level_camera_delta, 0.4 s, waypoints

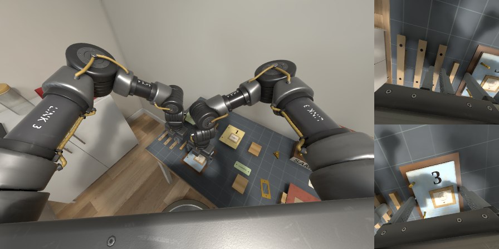R 60 592 267, 1 100 0, 80 -1 -60, 110. L -52 584 353, 0 100 -1, 80 0 -60, 15. Base. Camera 610, 0 79 62, 100 0 0

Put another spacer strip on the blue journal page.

R509466511500500500500 L500495500500500500496 B500500500
